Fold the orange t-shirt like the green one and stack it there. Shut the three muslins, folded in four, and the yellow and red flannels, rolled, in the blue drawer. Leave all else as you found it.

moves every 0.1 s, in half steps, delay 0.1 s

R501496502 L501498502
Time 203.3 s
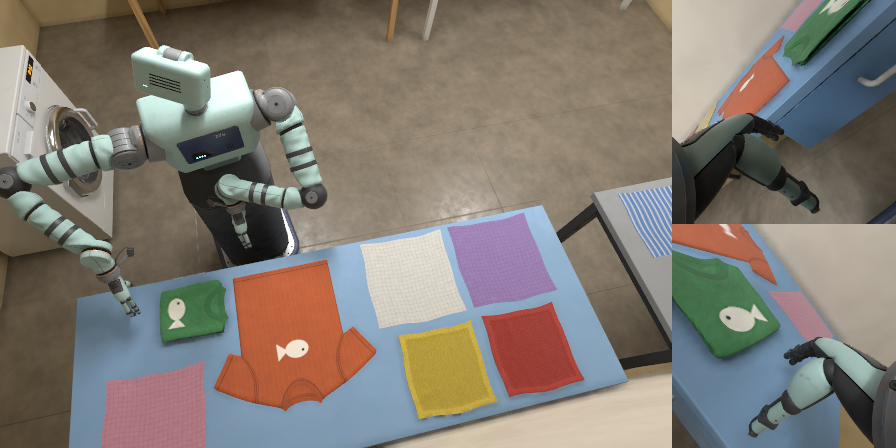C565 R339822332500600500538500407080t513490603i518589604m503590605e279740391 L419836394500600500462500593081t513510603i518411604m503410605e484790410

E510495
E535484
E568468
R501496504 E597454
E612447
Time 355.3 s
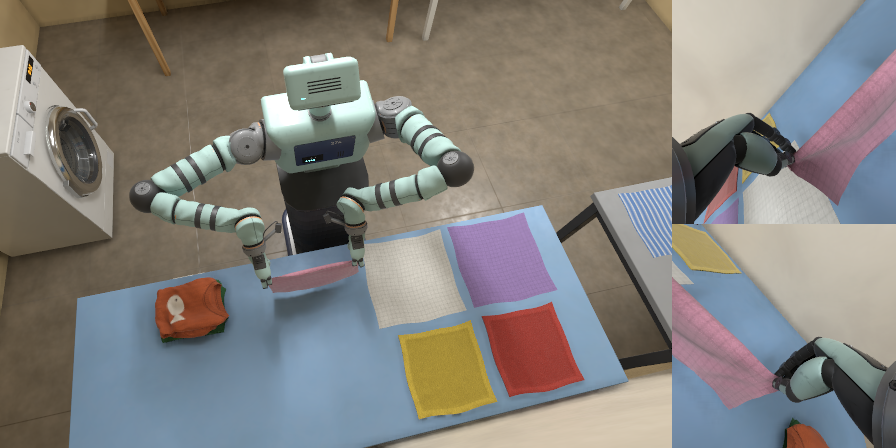C565 R452792339501600495522495403000t513538602i516548604m504545603e373743383 L517792354502600495478505597000t512460602i518454605m502459603e578716389

L503496503t505475485
hold
hold
L502498502
hold
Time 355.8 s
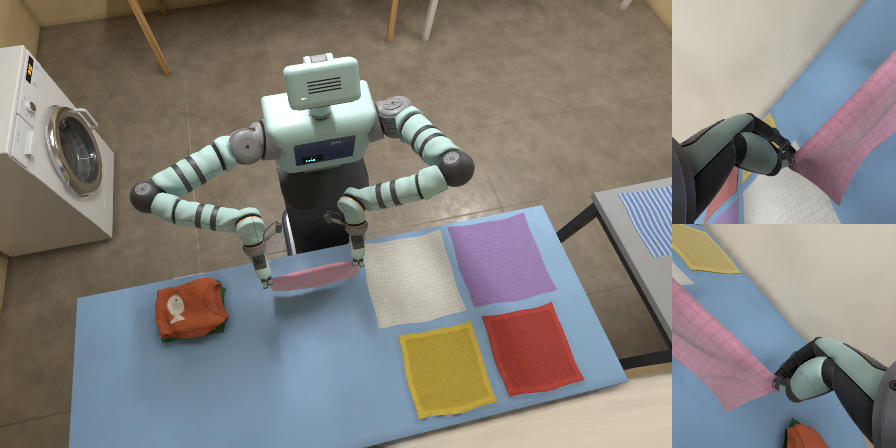C565 R452792339501600495522495403000t513538602i516548604m504545603e374743383 L517792354502600495478505597000t512460602i518455605m502459603e578716389

hold
hold
R504504501502500500500 L502506500502500502500
R505514497504500501500 L503514497503500503500
R504522493506500501500 L506524493506500501500
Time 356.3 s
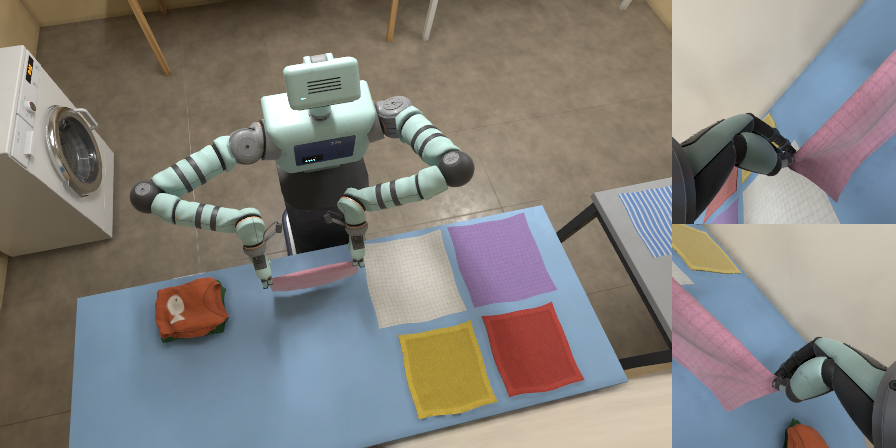C565 R452793339501600496522496403000t513538602i516548604m504545603e374744382 L517793354501600496478504598000t512460602i518455605m502459603e579717389

R505528489508500502500 L505530489508500502500
R505532487507500504500 L505532487507500504500
R505532485507500504500 L505532485507500504500
R506530483508500502500 L506530483508500502500
R506528481506500501500 L506528481506500501500
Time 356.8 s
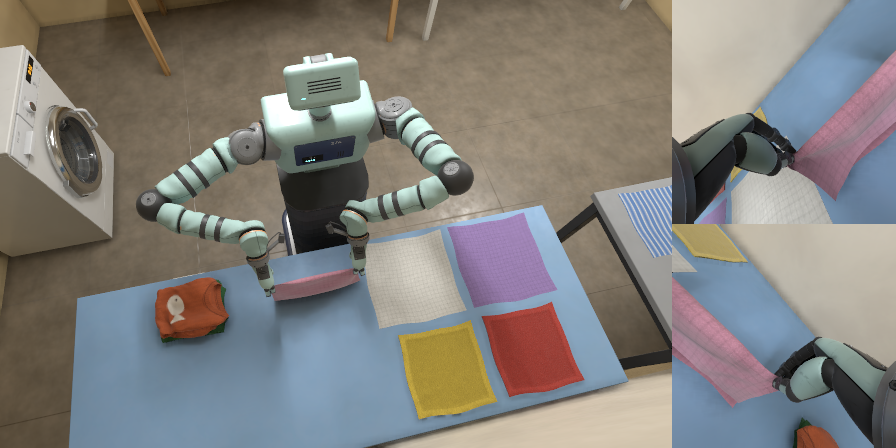C565 R453802335499600503522504403000t513538602i516548604m504545603e377750378 L518802350499600503478496598000t512460602i518454605m502459603e580725386

R506526481506500501500 L507528479506500501500
R507526479506500501500 L507528479506500501500
R507526477504500501500 L507526479505500503500
R505524477504500501500t504525486 L507524477503500503500
R507524477504500501500 L508524475504500501500
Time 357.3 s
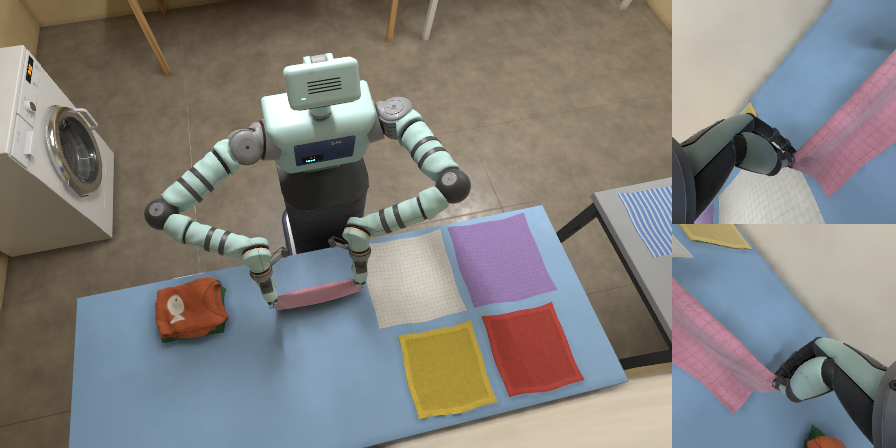C565 R455811329498600509522510403000t513538602i516548604m504545603e381756374 L520811343497600509478490597000t512460602i518455605m502459603e580733385

R508524475504500501500 L508524475504500501500
R508524475506500501500t504525485i501480491 L508524475506500501500
R508522475506500501500m500492496 L508524475506500501500
R508522473504500501500 L508524475503500503500
R508522473504500501500 L508522475503500503500
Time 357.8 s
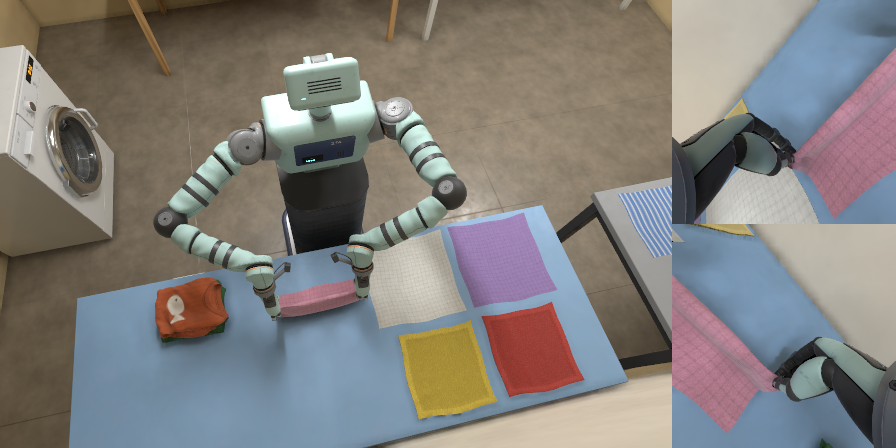C565 R456818321497599515522515404000t513538602i516548605m503544604e387761370 L522818336497599515479485596000t512460602i518455605m502459604e579740383

R508522475503502503500i500480490 L508522475504500501500
R508522475503500503500 L508522473504500501500
R508522473504500501500t504525485 L508522473506500501500
R506520473504500501500i498480490e528510484 L508520473506500501500
R506520473506500501500 L508522473504500501500
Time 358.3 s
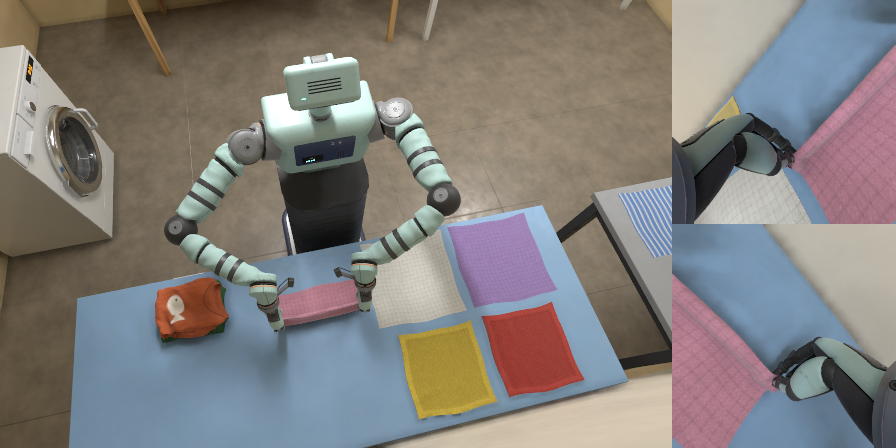C565 R458825313496598520521520404000t514539602i519547605m502544603e393765367 L523825328495598520479479595000t512460602i518455605m502459604e575746382

R508520473506500501500 L508522473504500501500
R508520473506500501500 L506522473505500503500
R508520473506500501500 L508520473505500503500
R507516479504500501500 L506516481504500501500
R505508487502500500500 L505510487502500500500
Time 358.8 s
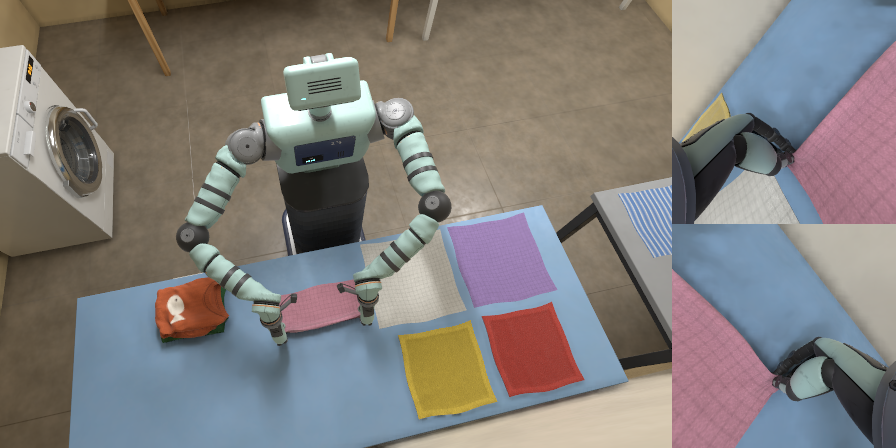C565 R460832305494596526521527406000t513539602i518547605m502544603e401768363 L525832320494596526479473594000t512460602i518455605m502459604e571753381

R503502495
L502498500
L502498502500500500500
hold
hold
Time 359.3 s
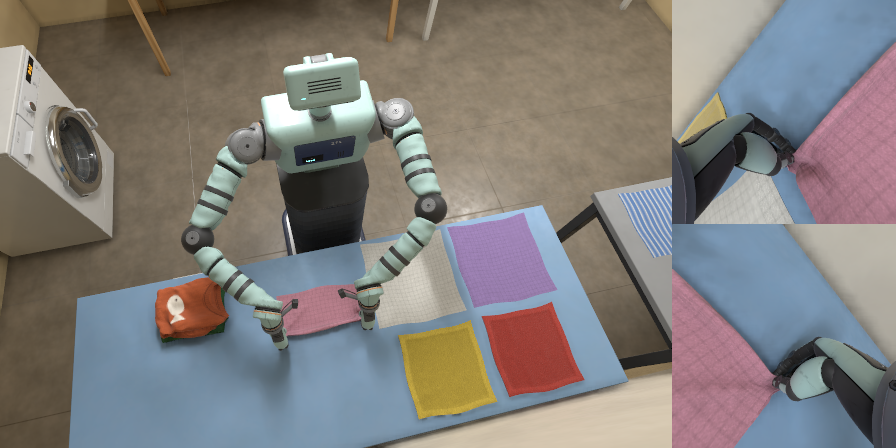C565 R460833304494596527521527406000t513539602i518547605m502544603e403769363 L525833319494596527479472594000t512460602i518455605m502459604e570754381

R500498502t502516492i498487494m501498498 L502498502t504484491i499514493m501502498
R500496502t500502499i499495498m502501500 L502496500t502497499i499506498m501499500
R502482498t500486502i500507500m501510501 L502484498t500513502i499493500m501490501
R503466495t500489503i501502501m501505502 L503466497t499509502i496496500m501494501
R503452497t500483502i500508500m501510501 L503452497t500516502i498492500m501489501
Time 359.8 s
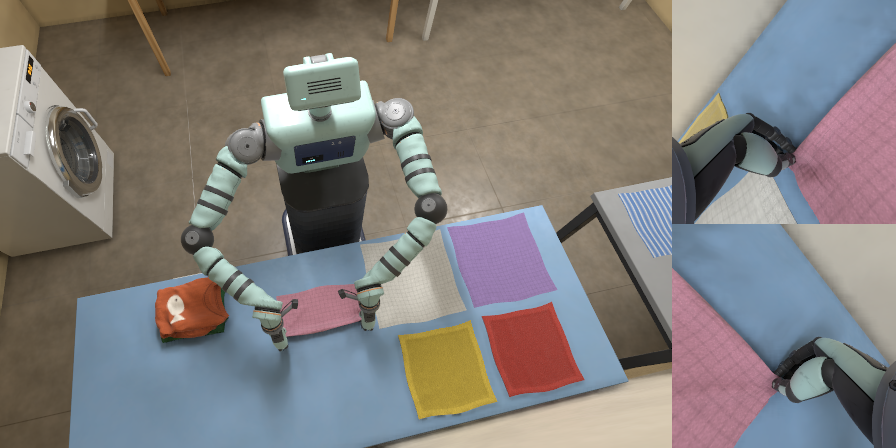C565 R460830303494596527521527406007t513531604i518551605m503551604e403767362 L526830318494596527479472594003t513467604i519451605m503452605e570753381

R502446498t500488501i500508501m500508501 L502448498t500514501i498489501m500489501
R502464500t500492500i500507500 L500464500t500510500i499491500
R502484500 Lm500495500
L502496502
hold
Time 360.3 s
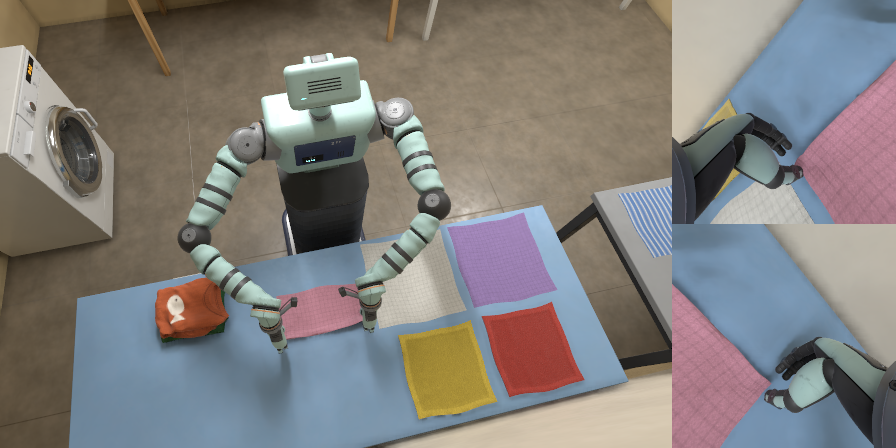C565 R461823302494596527521527406025t513520604i518558605m503558605e402764361 L526823317494596527479472594025t513480604i517442605m504441605e571749381

L502496502
R498492508494500501500 L503490505498506500500
R495486511486502499500 L505482507494512499500e510486502
R495480515477500495500 L507472508490520500500
R492476519471500493500 L508468510488528499500t500501500
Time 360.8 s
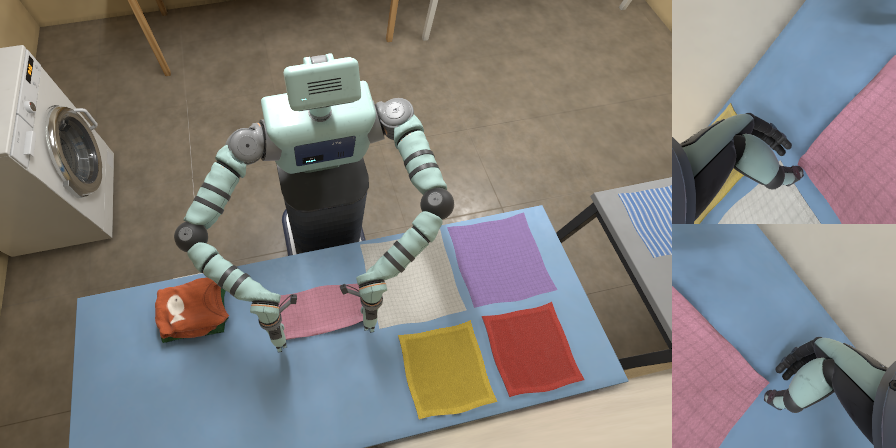C565 R460821303496599517521517404026t513520604i518558605m503558605e397763364 L527820317496597523488476596026t513480604i517441605m504441605e574746381

R491476521469500493500 L508468512488530499500
R494478519469500493500 L508468512487530501500i501499500m500499500
R496482520471500493500 L504472511487530501500
R495486521471500493500 L501476513490530500500
R495490521471500493500 L501478513490532500500
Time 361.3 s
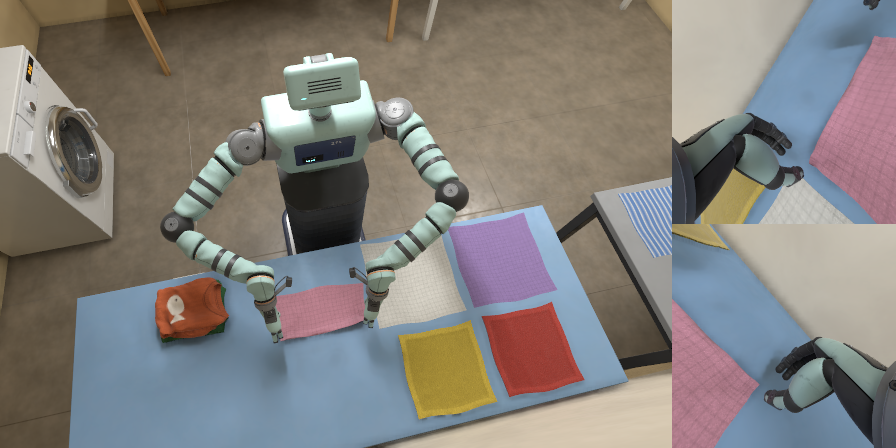C565 R458816308502599487521487403026t513520604i518558605m503559605e387765372 L528813320502599512516488598027t513480604i518440605m504440605e584743385

R495492523473500494500 L499480514490532500500t500501500
R497494524475500494500 L497482516492530500500
R497496524475500494500 L494484517494530501500m500499500
R497496522475500494500 L494486519494532501500
R497496522475500494500e487520524 L491486523492532500500i500499500
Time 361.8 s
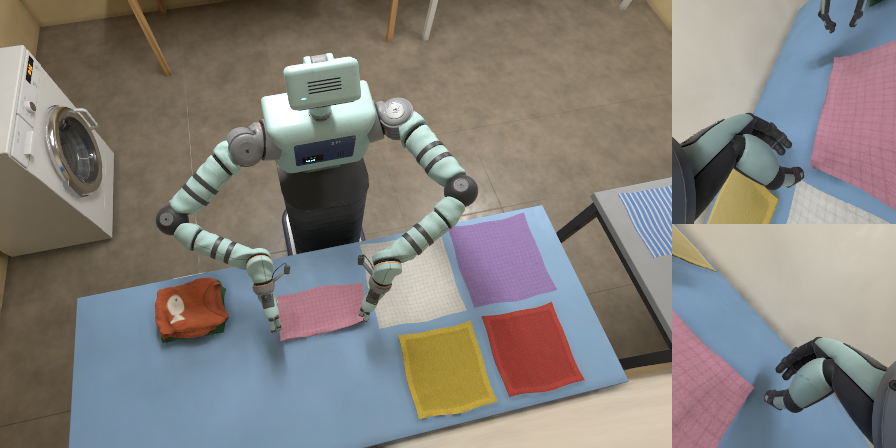C565 R457815313508593463520462410026t513520604i518558605m503559605e381771379 L527809323504600503545495589028t513481604i518440605m504440605e590743389

R499498524475500494500 L491488523494532501500
R499498524477498495500 L489490522496532501500
R500498518482498496500 L489494520496526501500
R499496514488500497500 L493496515498518502500
R500496508492500498500 L496496507
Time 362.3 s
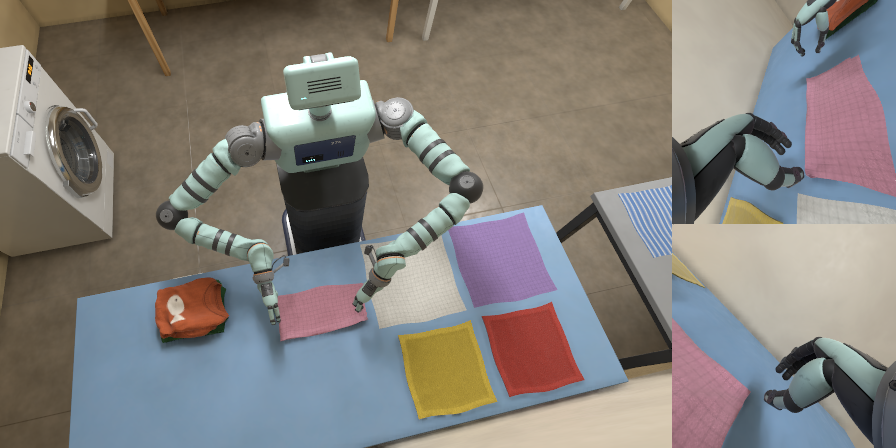C565 R456815317512584447518446418026t513520604i518558605m503559605e378776385 L524807328504600497566500575029t513481604i518439605m504439605e593743391

L499496504500502500500
hold
hold
hold
B496497500
B490491500
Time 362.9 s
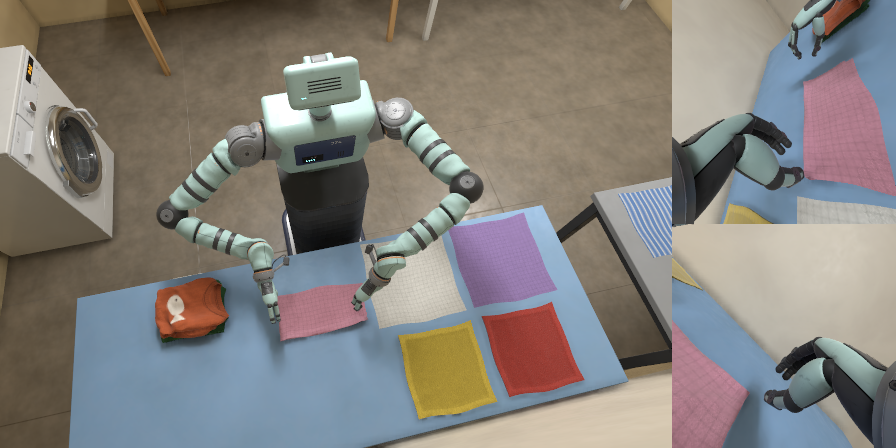C565 R456815317512583446519445419026t513520604i518558605m503559605e377776386 L523807328504600497567500574029t513481604i518439605m504439605e592743392

B484485500
B477479500
B470473499
B465468499
B461463500
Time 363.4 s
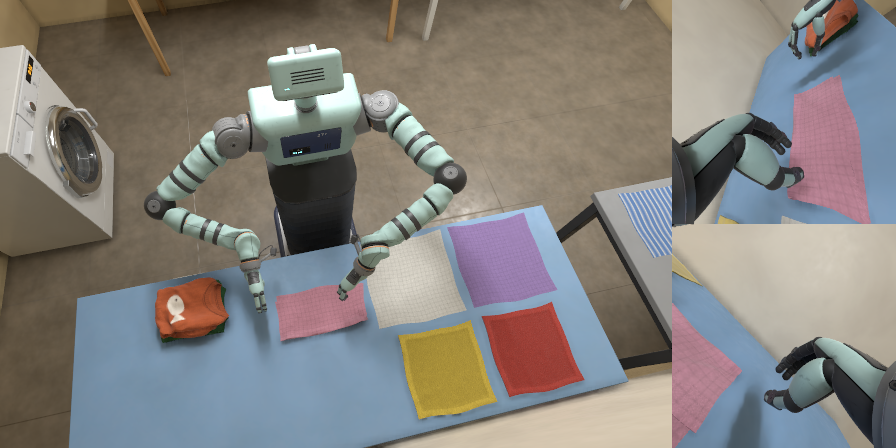C565 R441814329512583446518444419026t513520604i518558605m503559605e362776397 L508807339504600497567500574029t513481604i518439605m504439605e577743402

B457460500
B454458499
B451456499
B450454499
B450454499
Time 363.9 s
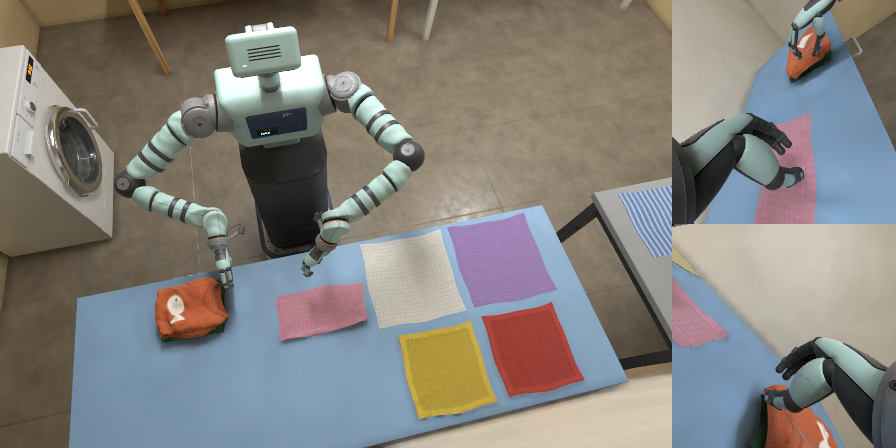C565 R411815349512583446518444419026t513520604i518558605m503559605e333776417 L479807359504600497567500574029t513481604i518439605m504439605e548743422

B451455499
B452456500
B455458500
B459462499
B463466499
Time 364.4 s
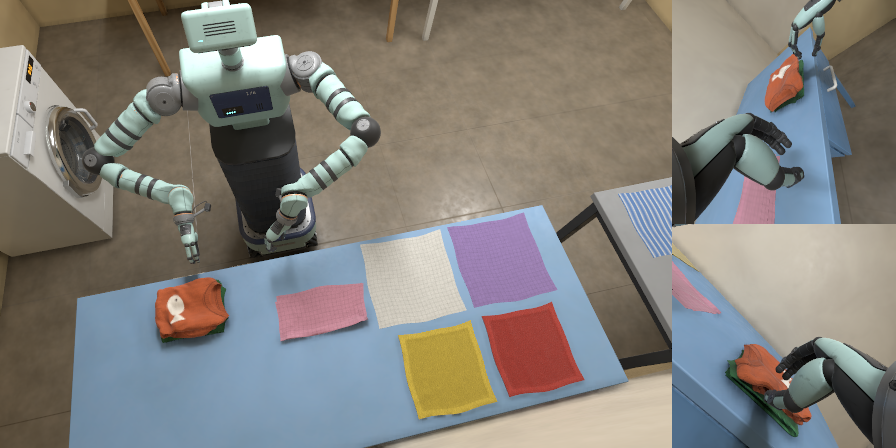C565 R382815369512583446518444419026t513520604i518558605m503559605e304776437 L449807379504600497567500574029t513481604i518439605m504439605e520743442

B468471500
B474476500
B480482499
B487488500
B494494500
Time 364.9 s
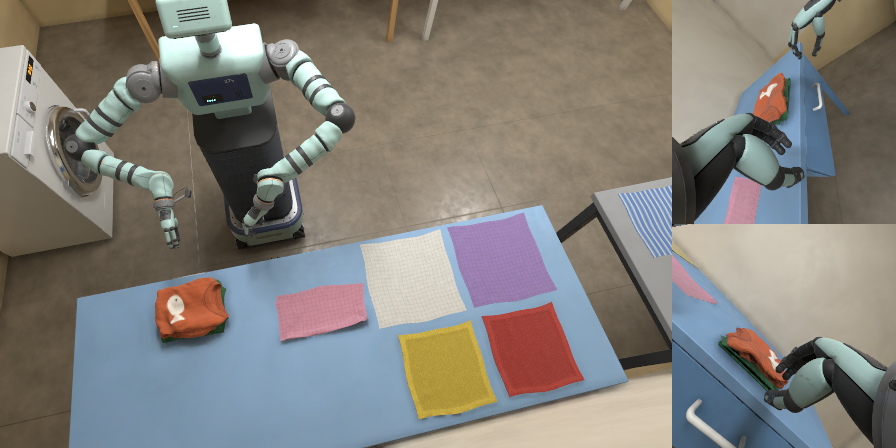C565 R367815379512583446518444419026t513520604i518558605m503559605e290776448 L435807389504600497568500574029t513481604i518439605m504439605e505744452

hold
hold
hold
hold
hold
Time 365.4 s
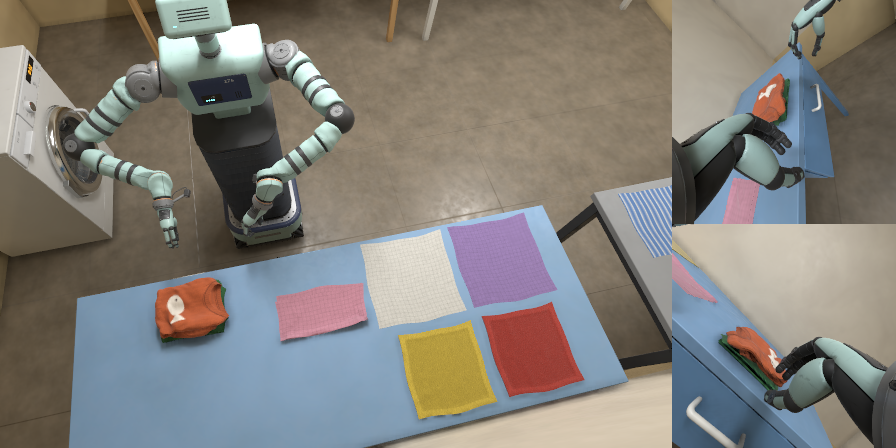C565 R368815379512583446518444419026t513520604i518558605m503559605e289776448 L435807389504600497568500574029t513481604i518439605m504439605e505743452

hold
hold
hold
R500512502498500500500
R495528503496500499500
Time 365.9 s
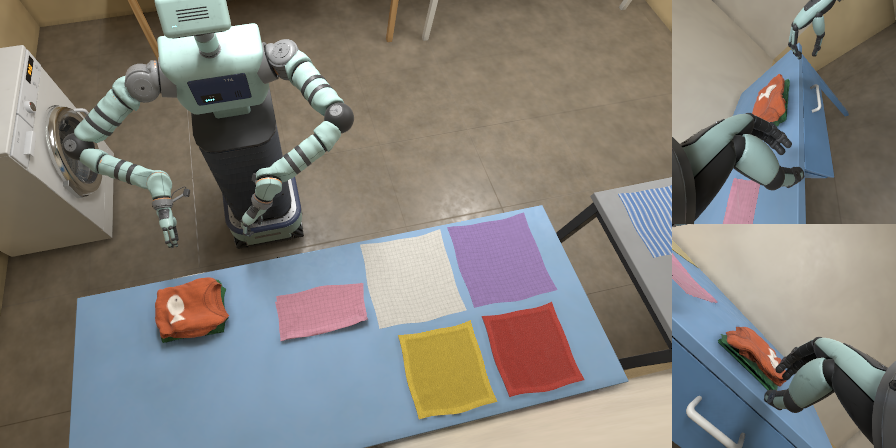C565 R367816379512583445518444419026t513520604i518558605m503559605e289777449 L435807389504600497568500574029t513481604i518439605m504439605e505743452

R491546502492500498500
R492558500492500498500
R494566501492500498500e514536513
R496566501
R499564496
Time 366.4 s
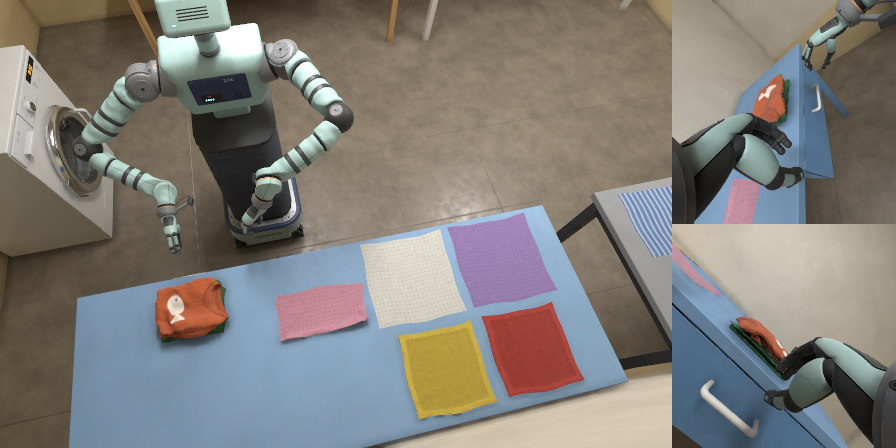C565 R365832378513579440517439423026t513520604i518558605m503559605e292786453 L435807389504600497568500574029t513481604i518439605m504439605e504743452

R502562490
R506558481
R507554475e535528487
R507542477e530520484
R506528483e523514489
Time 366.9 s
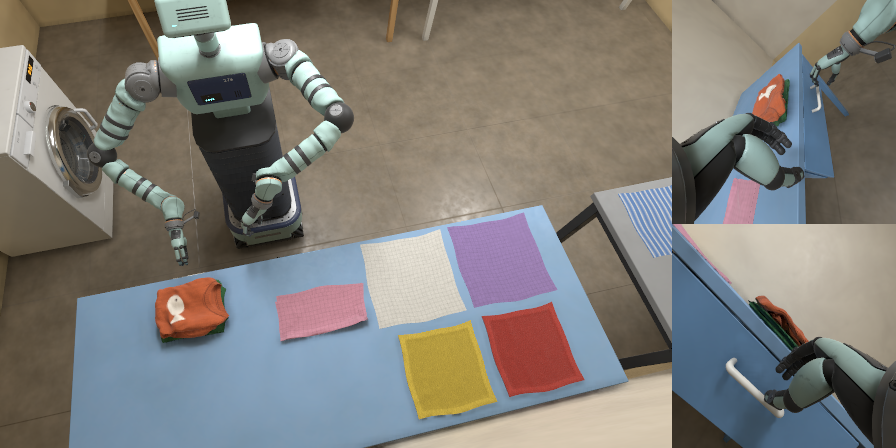C565 R366848373513579440517439423026t513520604i518558605m503559605e300795452 L435807389504600497568500574029t513481604i518439605m504439605e505743452

R504512493
R500500498498500502500
hold
R500496502500500500500
hold
R502498498
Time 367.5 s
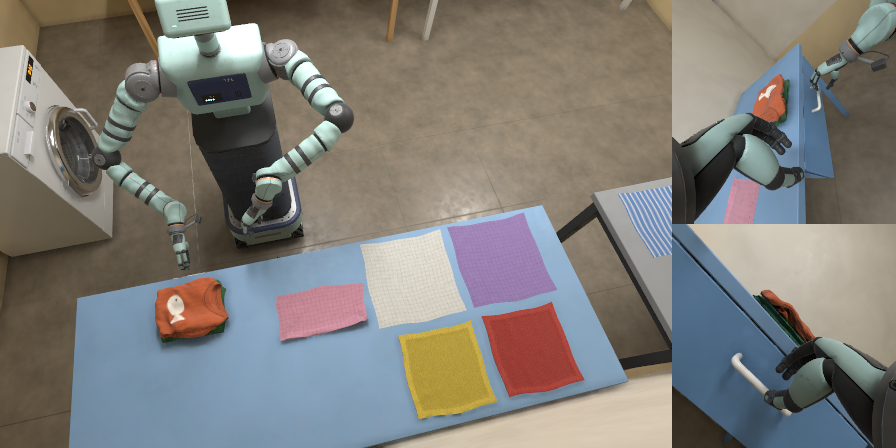C565 R367851371513579440517439423026t513520604i518558605m503559605e301796451 L435807389504600497568500574029t513481604i518439605m504439605e505743452

R503502495
R502504492
R502502492
R502502492
R501504494
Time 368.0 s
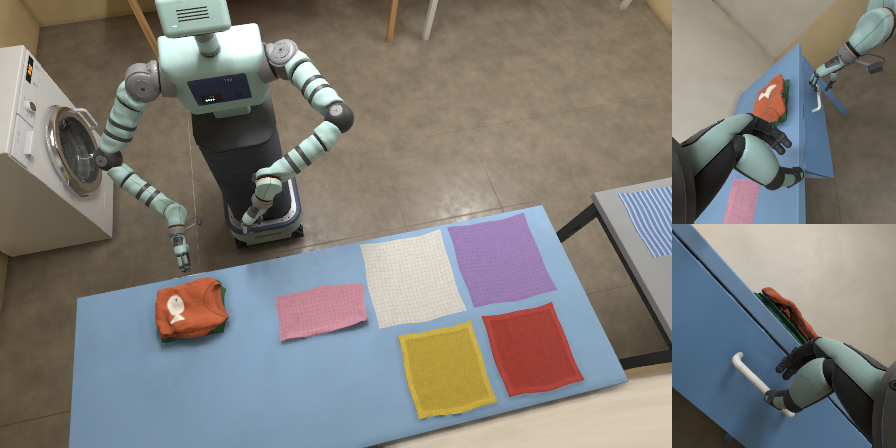C565 R367852369513579440517439423026t513520604i518558605m503559605e303797450 L435807389504600497568500574029t513481604i518439605m504439605e505743452

R503504495
R503502495
R501502494
R502504492
R503504495
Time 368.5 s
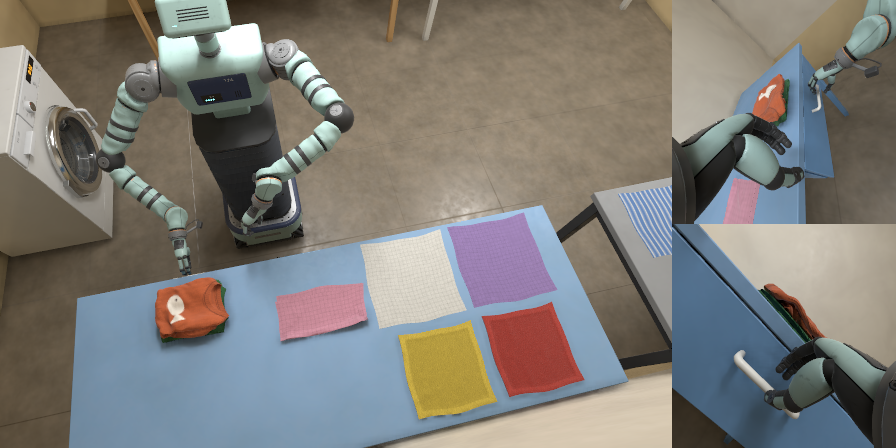C565 R368854367513579440517439423026t513520604i518558605m503559605e305798449 L435807389504600497568500574029t513481604i518439605m504439605e505743452

R503504495
R501504494
R501504494
R501506494
R503506497
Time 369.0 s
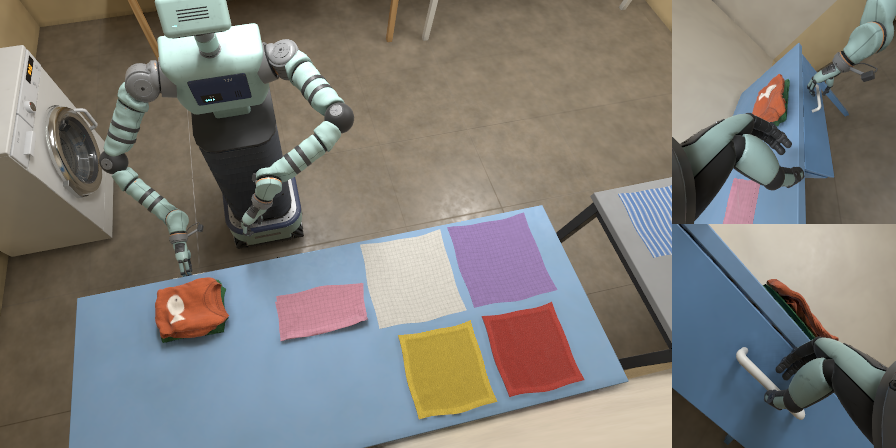C565 R368856365513579440517439423026t513520604i518558605m503559605e308799449 L435807389504600497568500574029t513481604i518439605m504439605e505743452

R503504497
R503504497
R501506494
R501506494
R501504496
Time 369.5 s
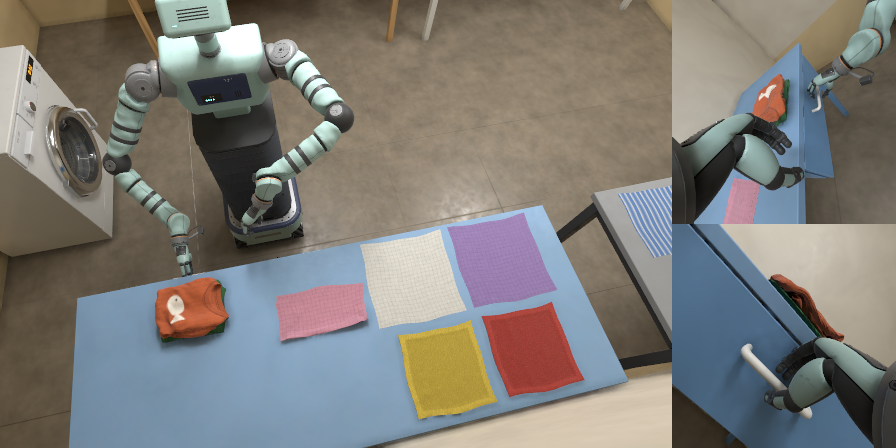C565 R369859363513579440517439423026t513520604i518558605m503559605e310800448 L435807389504600497568500574029t513481604i518439605m504439605e505743452

R502502498
hold
hold
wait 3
R498496500
hold
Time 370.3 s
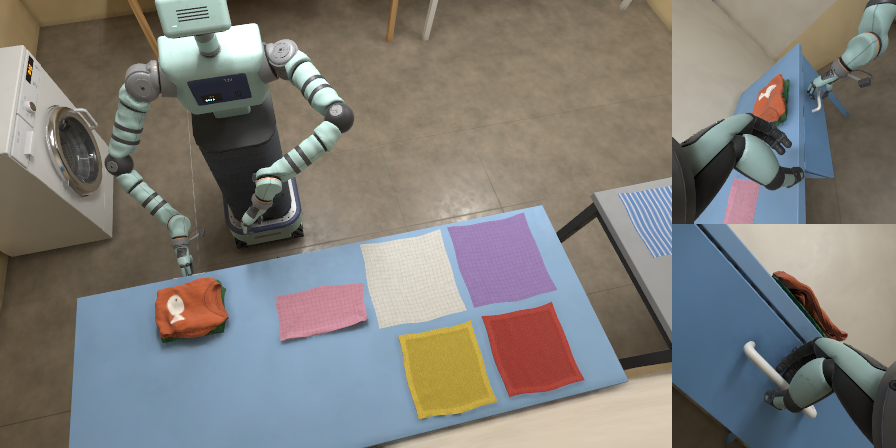C565 R369860362513579440517439423026t513520604i518558605m503559605e311800448 L435807389504600497568500574029t513481604i518439605m504439605e505743452

hold
hold
Rt500505500i500495500m500495500
hold
Rt500505500i500495500m500495500
Rt500504500i500494500m500494500
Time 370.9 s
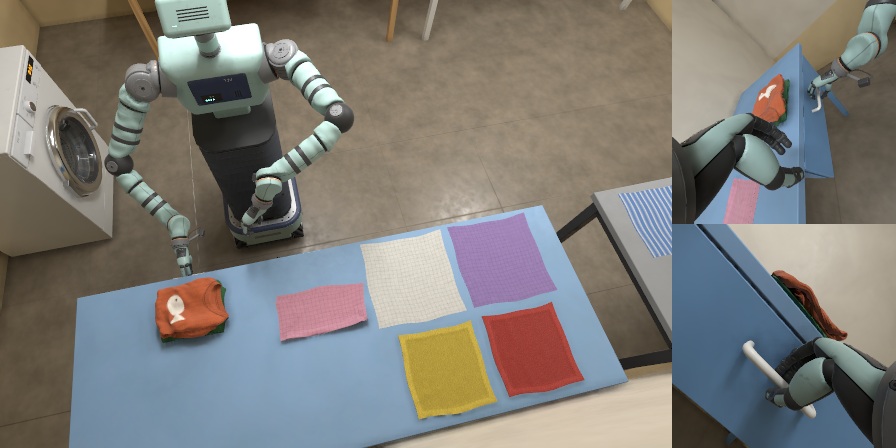C565 R368860362513579440517439423017t513524604i518554605m503554605e311800448 L435807389504600497568500574029t513481604i518439605m504439605e505743452

Rt500504500i500495500m500494500
Rt500504500i500494500m500494500
Rt500504500i500494500m500494500
Rt500505500i500494500m500496500
Rt500505498i499496498m500497498
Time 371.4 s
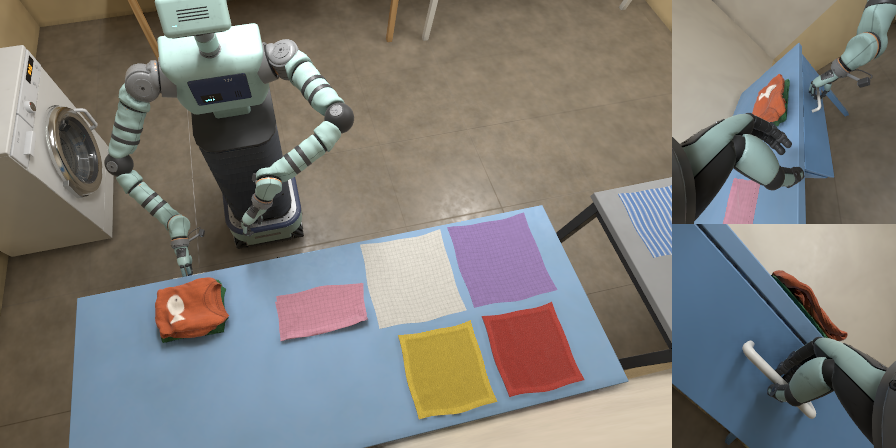C565 R368860362513579440517439423006t513528605i518547606m503547606e311800448 L435807389504600497568500574029t513481604i518439605m504439605e505743452

Rt502517493i499488494m501494496
Rt503528486i498481490m501490494
Rt504530484i498480489m501489494
Ri498480490m500489495
Rm500490495
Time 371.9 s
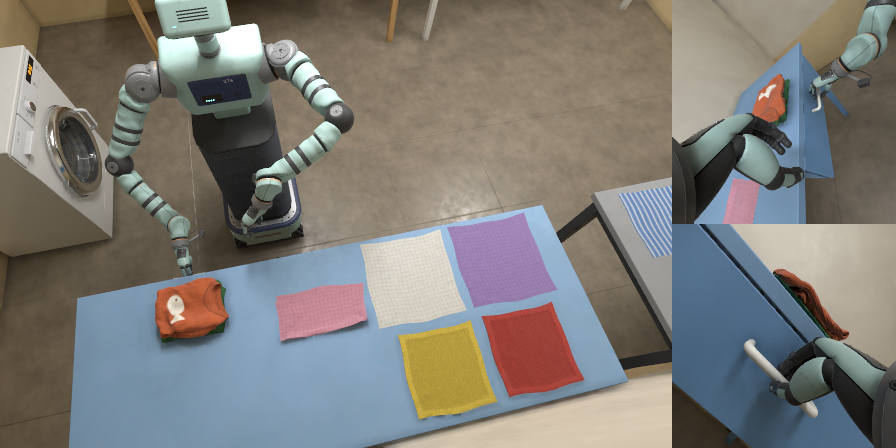C565 R369861362513579440517439423000t513533603i518545605m504545605e311800448 L435807389504600497568500574029t513481604i518439605m504439605e505743452

hold
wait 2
R500490510
R499490514
R496490518
R496490520
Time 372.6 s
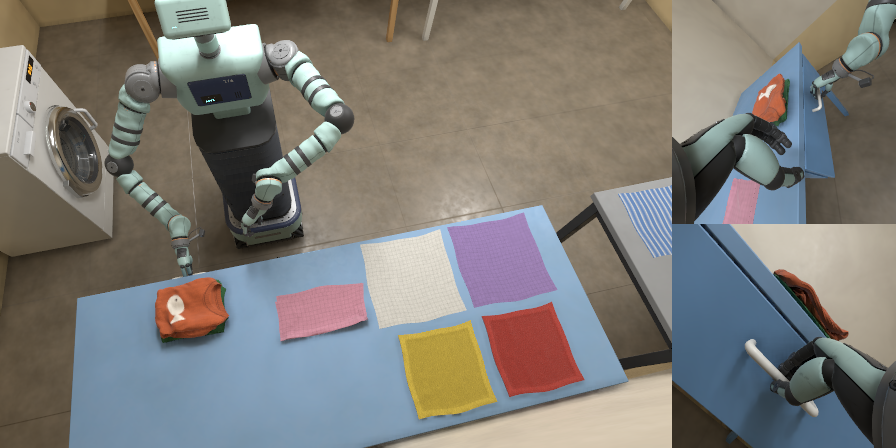C565 R368861363513579440517439423000t513533603i517546605m504545605e310801449 L435807389504600497568500574029t513481604i518439605m504439605e505743452

R498490520
R498490518
R496490518
R496490518
R496490518
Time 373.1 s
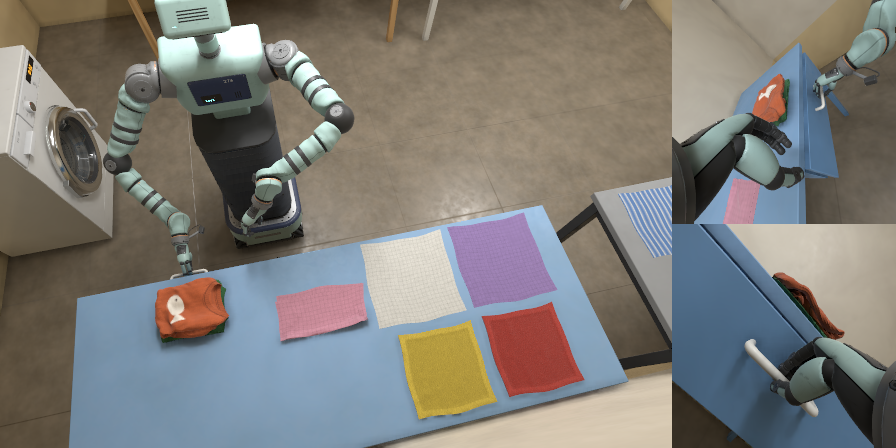C565 R368861366513579440517439423000t513533603i517546605m504545605e309801450 L435807389504600497568500574029t513481604i518439605m504439605e505743452

R496490520
R496490520
R496490520
R496490518
R496490518
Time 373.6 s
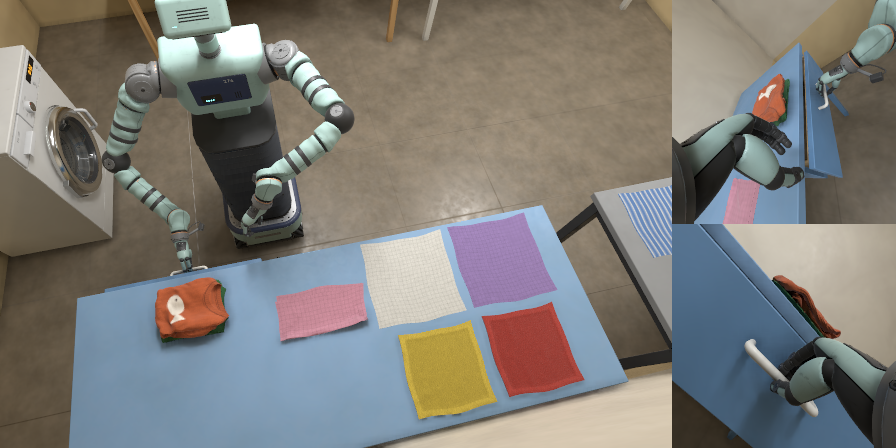C565 R367861369513579440517439423000t513533603i517546605m504545605e307801452 L435807389504600497568500574029t513481604i518439605m504439605e505743452

R496490518
R496490520
R496490520
R496490518
R496490518
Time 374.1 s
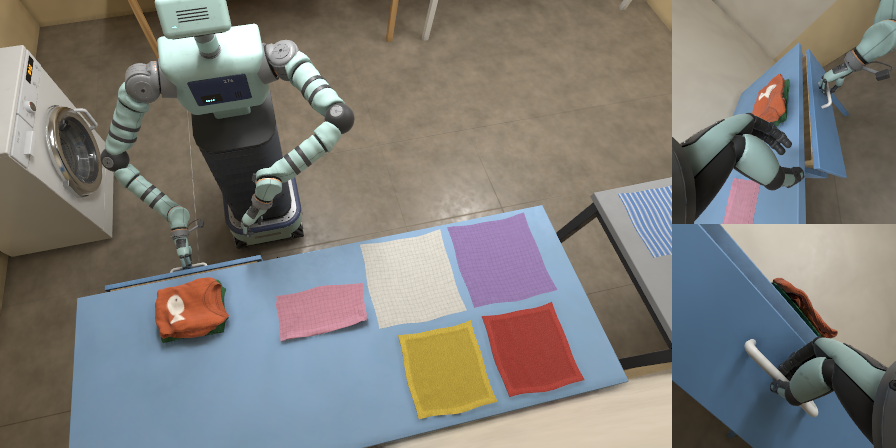C565 R366861372513579440517439423000t513533603i517546605m504545605e305801454 L435807389504600497568500574029t513481604i518439605m504439605e505743452

R496490520
R496490520
R496490518
R496490518
R496490518
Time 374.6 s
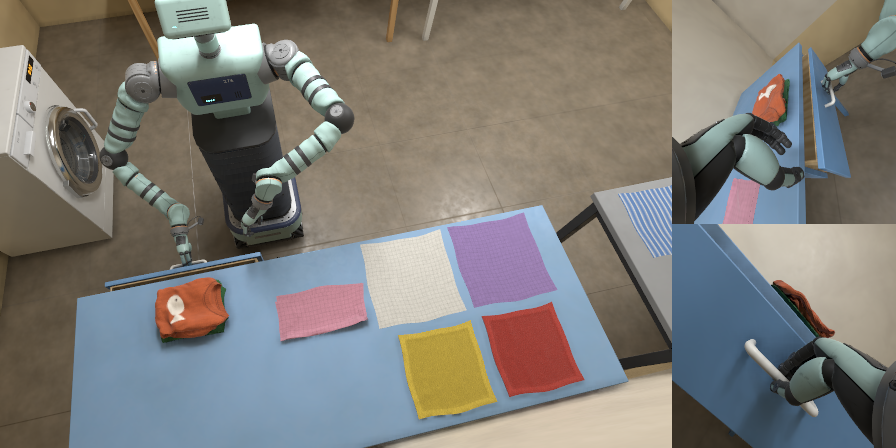C565 R366861375513579440517439423000t513533603i517546605m504545605e304802456 L435807389504600497568500574029t513481604i518439605m504439605e505743452

R496490518
R496490520
R496490520
R496490518
R496490518
